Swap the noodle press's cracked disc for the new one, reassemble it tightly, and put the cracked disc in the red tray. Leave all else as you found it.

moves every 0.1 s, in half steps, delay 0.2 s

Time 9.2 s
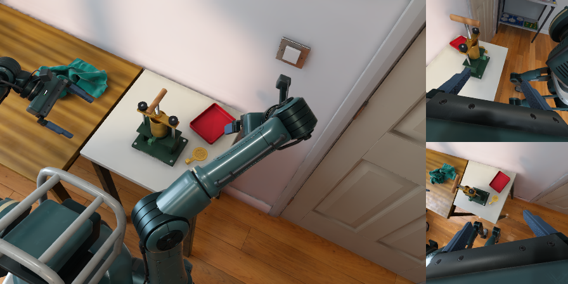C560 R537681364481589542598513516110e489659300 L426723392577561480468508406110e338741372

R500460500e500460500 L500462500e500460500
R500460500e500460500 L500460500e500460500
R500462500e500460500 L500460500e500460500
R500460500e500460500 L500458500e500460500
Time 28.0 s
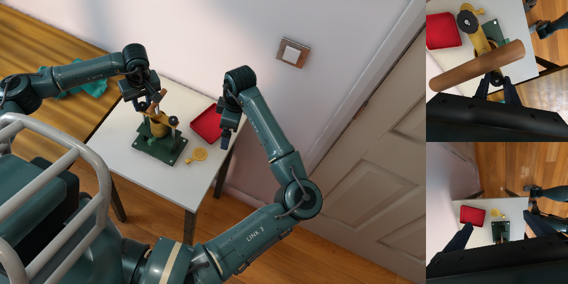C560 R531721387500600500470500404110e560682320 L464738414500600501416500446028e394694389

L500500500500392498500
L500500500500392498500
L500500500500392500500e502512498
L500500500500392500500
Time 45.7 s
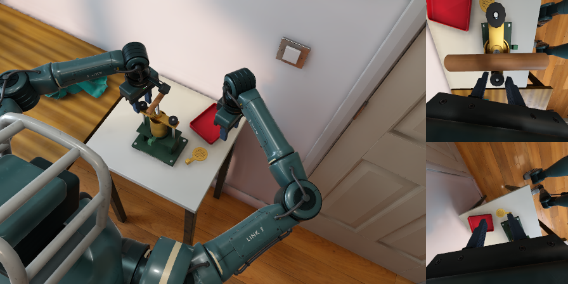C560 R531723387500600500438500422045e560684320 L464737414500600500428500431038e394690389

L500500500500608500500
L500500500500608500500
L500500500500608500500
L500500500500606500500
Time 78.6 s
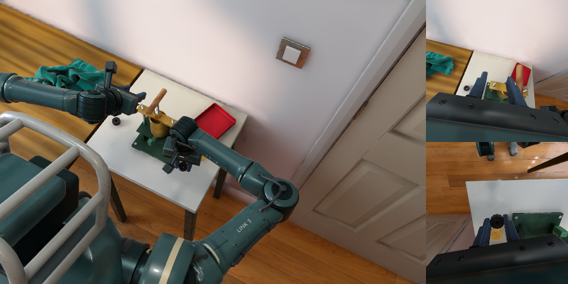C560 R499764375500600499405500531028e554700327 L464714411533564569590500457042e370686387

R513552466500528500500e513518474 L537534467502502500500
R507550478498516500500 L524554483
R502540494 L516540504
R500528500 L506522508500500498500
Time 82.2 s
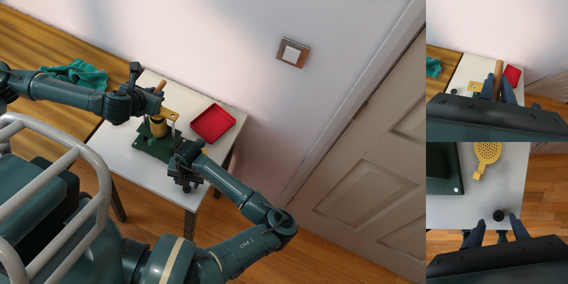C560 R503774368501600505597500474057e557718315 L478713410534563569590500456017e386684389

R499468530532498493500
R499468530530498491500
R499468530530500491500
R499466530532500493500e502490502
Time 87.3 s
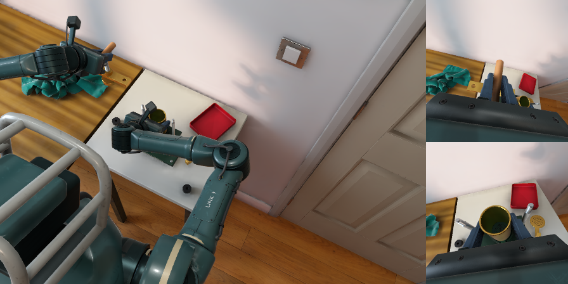C560 R478746411536563569589500454054e527694348 L442697428534563569590499457017e351681380

R500478500
hold
hold
hold
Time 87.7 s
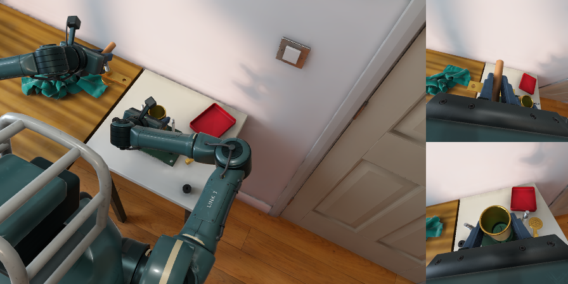C560 R479742411536563569589500454054e527692348 L442697428534563570590500457017e351681380

R492498482
R479498464
R461492459500496500500
R443488463500490500500
R422494480500480500500e460496515
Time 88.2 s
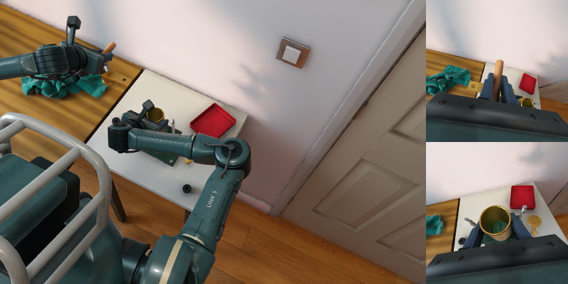C560 R477742408536563569589500454054e527692348 L442697428534563570590500457017e351681380

R408506496500472498500e448498517
R410536502500470498500e454516513
R422564502500470500500e456530509
R430576500500470500500
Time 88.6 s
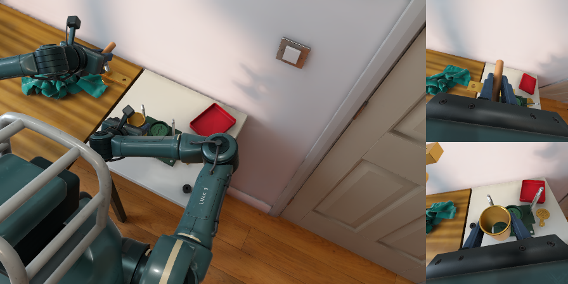C560 R460741403526563573594499467054e518692351 L442697428534563570590500457017e351680380

R432578500500472500500
R442574499500478500500
R458566499498484500500
R480552498498490500500
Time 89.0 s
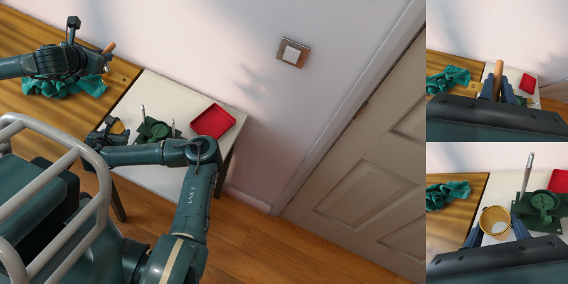C560 R444757404510563577599499488054e509700353 L442697428534563570590500457017e351681380

R496538498
R500526498
R500518498
R500512498
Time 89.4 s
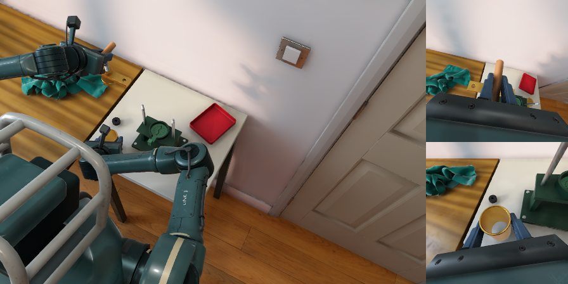C560 R438769404504563577600498496054e505707352 L442697428534563570590500457017e351681380

R500510500
R500506500
hold
R502502498500500500500
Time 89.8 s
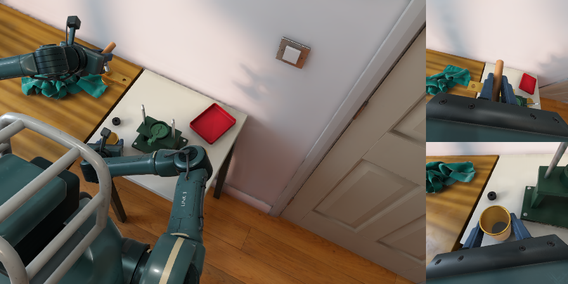C560 R438773404504563577600498496054e504709351 L442697428534563570590500457017e351681380

hold
hold
R500504500498500500517
hold
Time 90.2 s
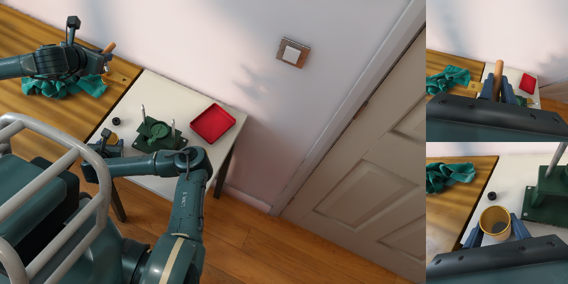C560 R438773404504563578600499496054e504709351 L442697428534563570590500457017e351681380

hold
hold
R500496496
R500488486
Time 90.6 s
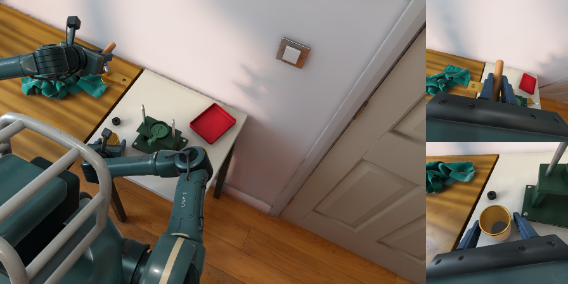C560 R438773404504563577600499496071e504709351 L442697428534563570590500457017e351681380

R499478474e504484504
R501468464500502500500
R507462458500504500500
R521456458496510500500
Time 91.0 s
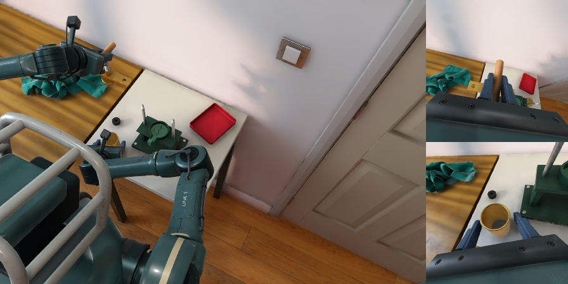C560 R438771401504564577600499496071e505708352 L442697428534563570590500457017e351681380

R537454465492516502462
R551456477490524504500
R564460485488528504500
R570466492486530502500
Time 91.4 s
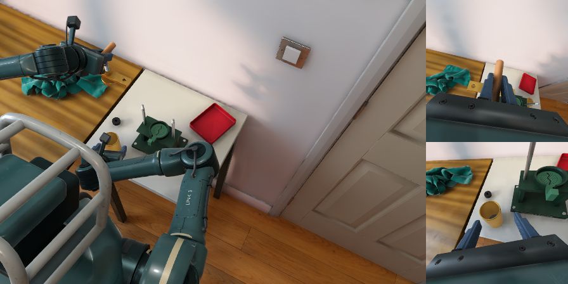C560 R442761392508566575599500489071e509704352 L442697428534563570590499457017e351681380

R574470500488530502500e542482491
R574476504488530502500e544484489
R568482506490528502500e538486489
R548494511494518500500e526494491
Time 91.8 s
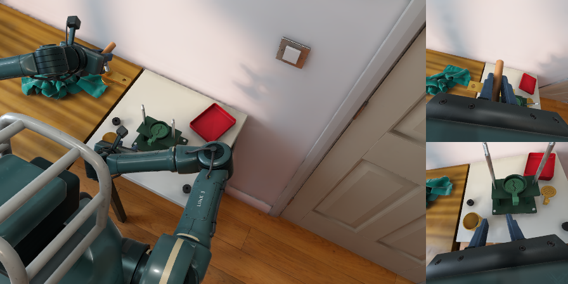C560 R457754390522573565595501467035e519700350 L442697428534563570590499457017e351681380

R528506513496510500500
R512510510
hold
R500500500
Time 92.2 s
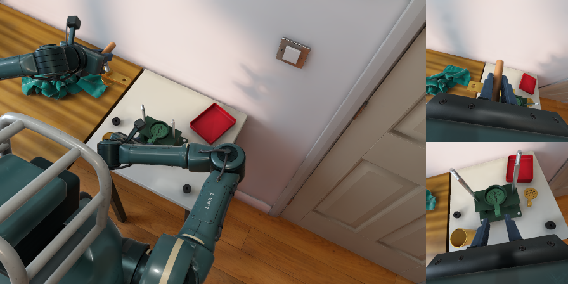C560 R469752392530577557589500454033e525699348 L442697428534563570590500457017e351681380

hold
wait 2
R504510506
R508518514500498500500
R510522518
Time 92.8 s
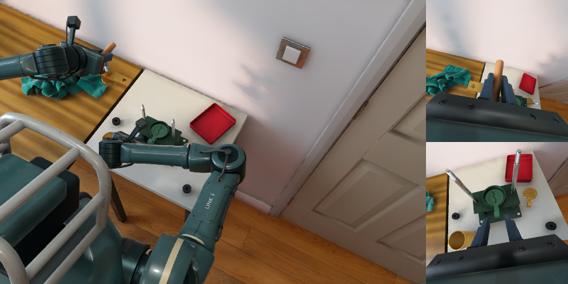C560 R469753393530577557589500454033e525699348 L442697428534563570590500457017e351681380

R508522516
R506520514
R506516512
R504510506
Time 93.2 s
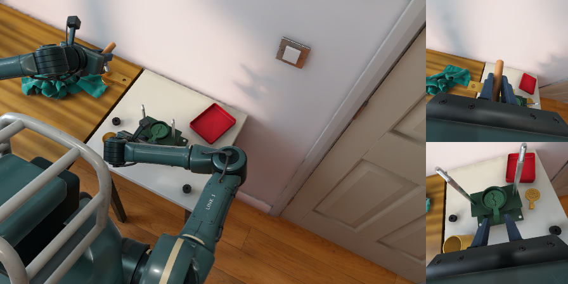C560 R471757396529577557589500454033e526701347 L442697428534563570590500457017e351681380

hold
R500500500
R500500500500500500467
hold
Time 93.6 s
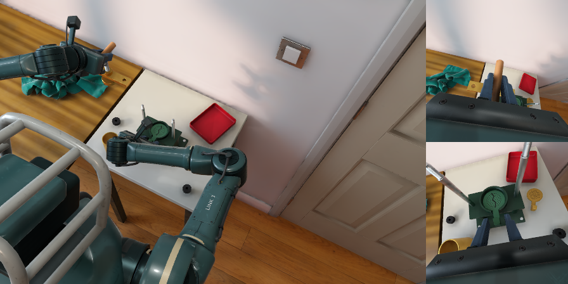C560 R472760398529577557589500454033e526702347 L442697428534563570590500457017e351681380

hold
hold
hold
hold
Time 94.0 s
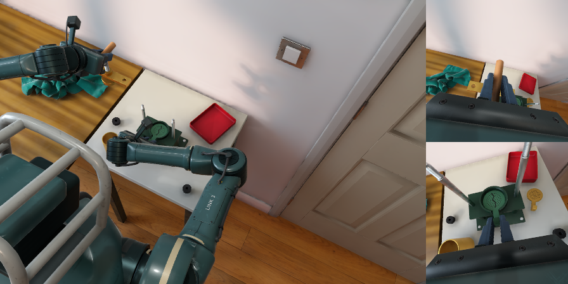C560 R472760398529577557589500454013e526702347 L442697428534563570590500457017e351681380

R500498500
R500490500
R500482500
R500478500
R498476500
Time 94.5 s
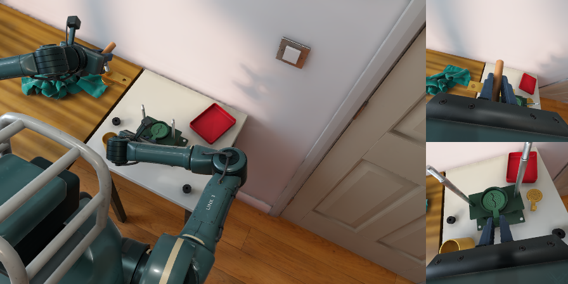C560 R472758398529577557589500454013e526702347 L442697428534563570590500457017e351681380

R500476500
R500480498
R500486498
R500494500
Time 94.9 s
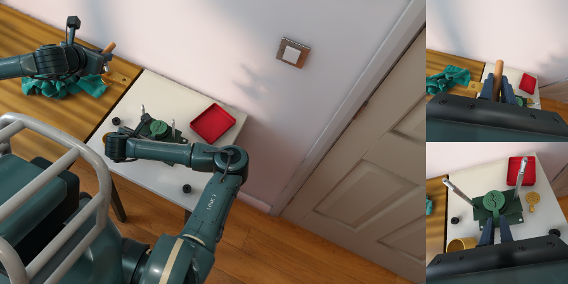C560 R472754398529577557589500454013e527699347 L442697428534563570590500457017e351681380

hold
hold
R492500482
R483496466502500500500
R481474464
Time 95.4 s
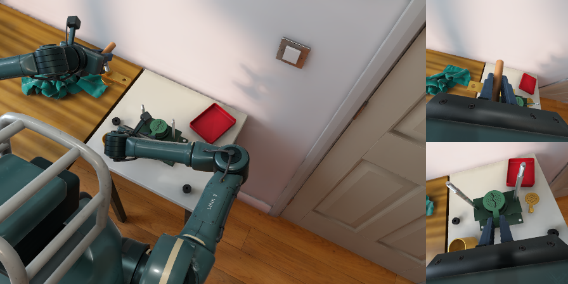C560 R472752398529577557589500454013e527699347 L442697428534563570590500457017e351681380

R487448472502500498500e492456508
R498422494504500496500e496426508
R508408516e506426500 Le500502500
R525410533502498498500e522440489
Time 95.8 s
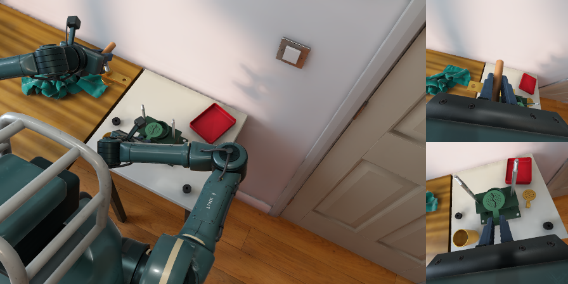C560 R468747391529576558589500455013e525695349 L442697428534563570590500457017e351680380

R541422547
R557454557
R570486564500502500500
R576510566498502502500
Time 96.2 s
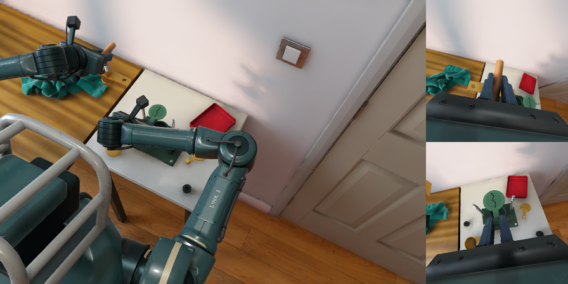C560 R473728397530575559589500455013e529682347 L442697428534563569590499457017e351681380

R576520564496502502500
R577526560
R575530560498500502500
R573542552498500502500
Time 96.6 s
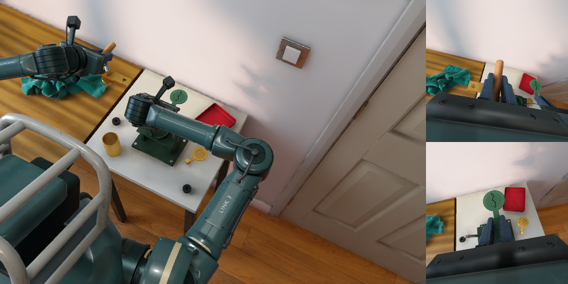C560 R490728411530576557589500454013e538683342 L442697428534563570590500457017e351681380

R569556542
R561572529500502500500
R552584517e512534490
R544592505
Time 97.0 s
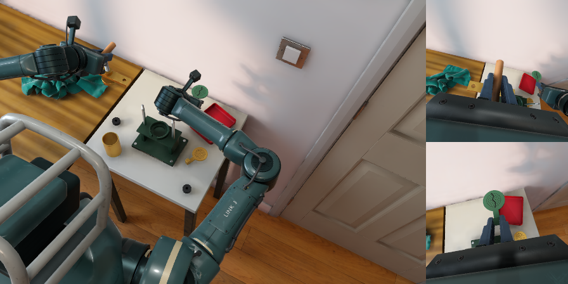C560 R506738423529578556589500454013e542688339 L442697428534563570590500457017e351681380

R538594497502498500500
R536592495
R530582495
R520562498
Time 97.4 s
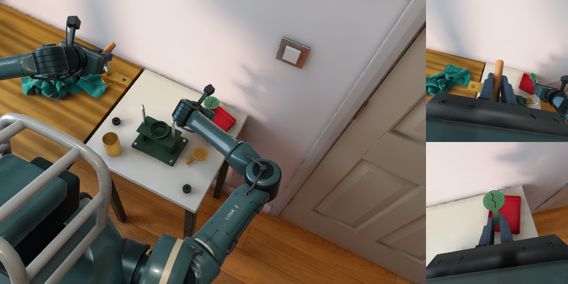C560 R517758425530578556589499454013e545697337 L442697428534563570590500457017e351681380

R508542498
R500520498
hold
hold
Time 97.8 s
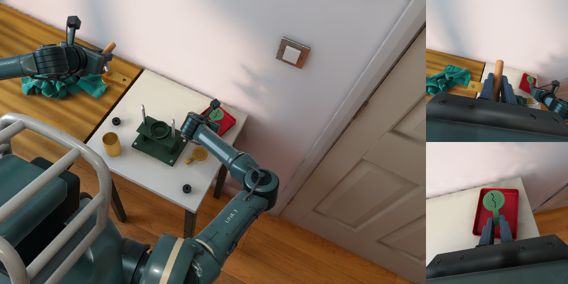C560 R522772424530577556589500454013e545705335 L442697428534563570590500457017e351681380

R500498500
hold
R500506502
R502522504
R502530504
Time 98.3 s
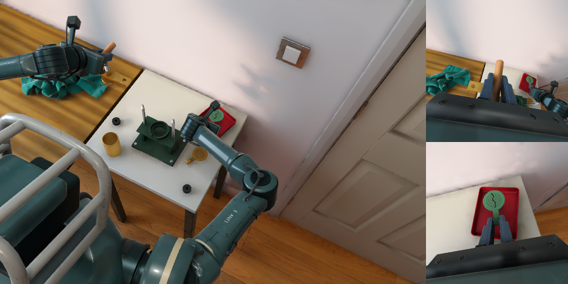C560 R522773424530577556589499454013e545705335 L442697428534563570590500457017e351681380

R500528502
R500524498e492506504
R500518498
R500508500
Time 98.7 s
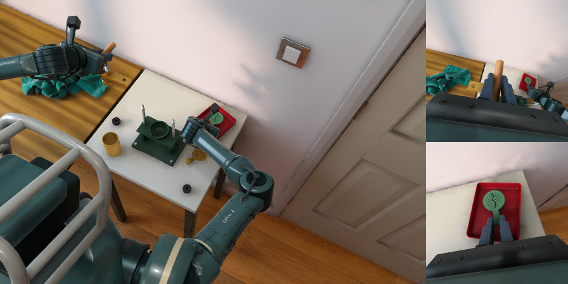C560 R522779425530577556589499454013e543708336 L442697428534563570590500457017e351681380

hold
hold
R500502500498500502518
hold
R500502500500500500500
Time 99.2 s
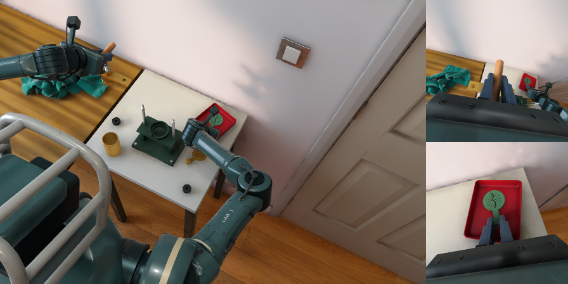C560 R522781425530577556589499454013e542709336 L442697428534563570590500457017e351681380

hold
hold
hold
R498490494
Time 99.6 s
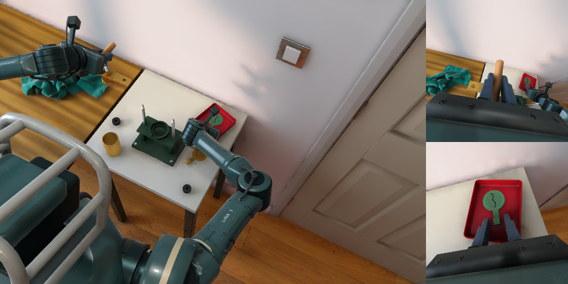C560 R522781425529577556589500454031e542709336 L442697428534563570590500457017e351681380

R496472486
R497458468502504498505
R497456444502510496500
R498464420504514496500
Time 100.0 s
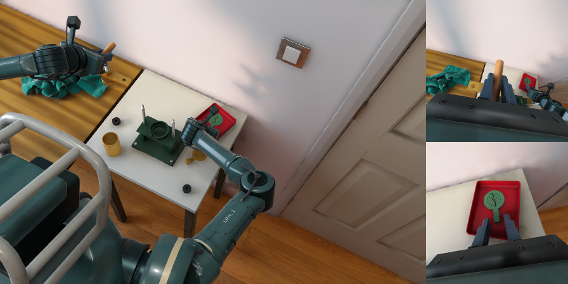C560 R521777423530577556589500453031e544708335 L442697428534563570590499457017e351681380

R500470404506520494500
R494478396508524492500e523498475
R478486398510524492500e506510490
R454496411514526490500e478522517
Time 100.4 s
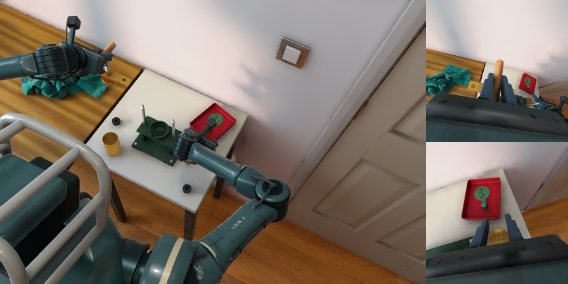C560 R520770405540574555582498443036e551705329 L442697428534563570590500457017e351681380

R432510428516526488500e439522551
R419518452514524486500e408510576
R415524476512522488500e388504581
R434528496508516492500e403500560
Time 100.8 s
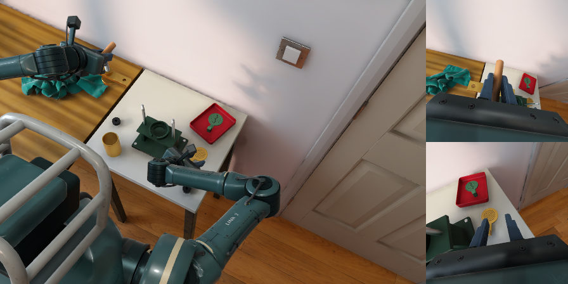C560 R509770387555564553570499429036e547708332 L442697428534563570590500457017e351681380

R466528509504510496500e437494535
R490520512e468492517
Re488496506
R498502502
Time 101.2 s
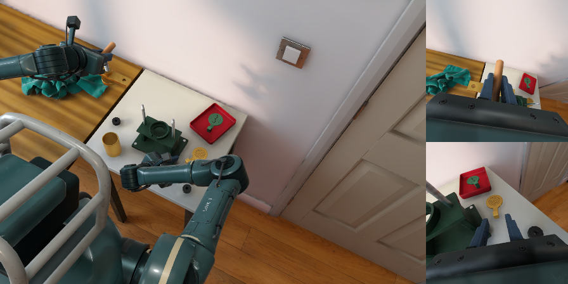C560 R497776387564558550562500422036e527708345 L442697428534563570590500457017e351681380

hold
hold
R510508506500498500500
R518518514500496500500
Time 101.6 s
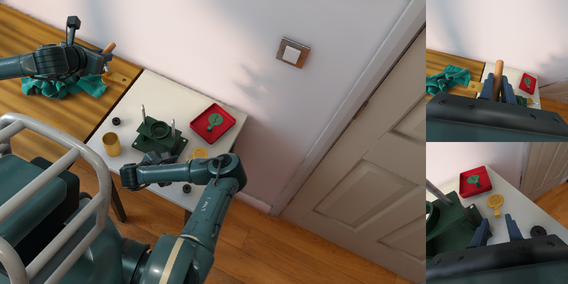C560 R497776387564559550562499422036e526707346 L442697428534563570590500457017e351681380

R520520516
R520518516500498500500
R518516514
R514514512
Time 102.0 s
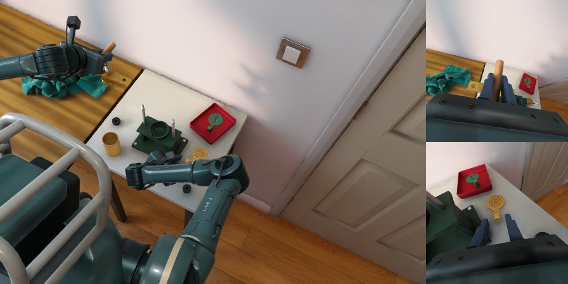C560 R500780390563559551564499423036e527708345 L442697428534563570590500457017e351681380

R508508508
hold
hold
R498498500500500502464
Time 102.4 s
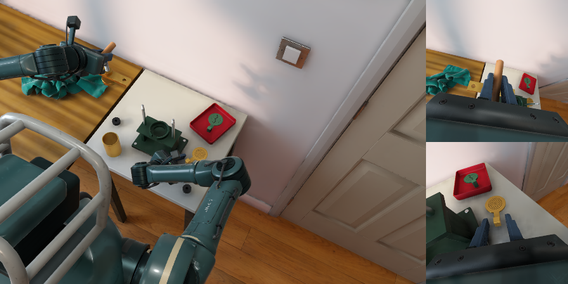C560 R503782392562559552564499423036e528709345 L442697428534563570590500457017e351681380

hold
R500500500
hold
hold
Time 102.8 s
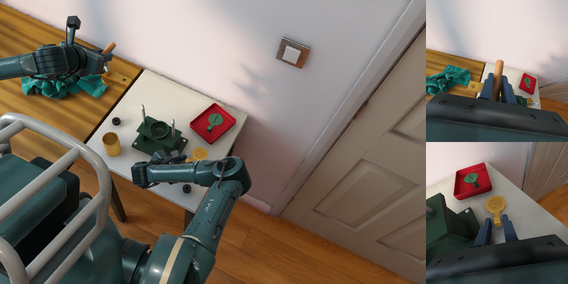C560 R503782392562559552564500423020e528709345 L442697428534563570590500457017e351681380

R500500498
hold
R500492500
R500484500
R500478500
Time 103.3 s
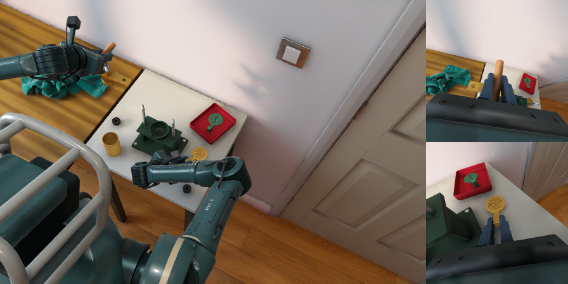C560 R503782392562559552564500423013e529709345 L442697428534563570590500457017e351681380

R500476500
R500476500
R502478500502500498500
R500486500
